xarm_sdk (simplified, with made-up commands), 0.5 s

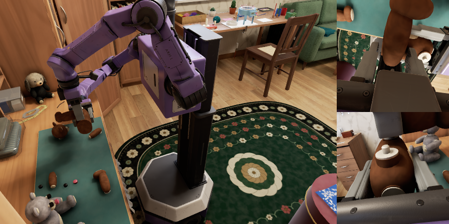R 440 39 173, 0 100 0, 100 0 1, 56. L 446 65 233, -1 2 -100, 2 -100 -2, 46. Base. Camera 398 822 757, -31 -73 -61, -92 40 0
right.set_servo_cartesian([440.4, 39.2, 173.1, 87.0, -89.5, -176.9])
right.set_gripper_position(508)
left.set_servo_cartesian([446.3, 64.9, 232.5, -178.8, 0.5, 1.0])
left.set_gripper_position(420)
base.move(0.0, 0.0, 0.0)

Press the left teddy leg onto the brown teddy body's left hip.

right.set_servo_cartesian([440.3, 39.1, 172.9, 81.1, -89.5, -171.0])
right.set_gripper_position(427)
left.set_servo_cartesian([446.0, 65.0, 261.4, -179.1, 0.9, 1.0])
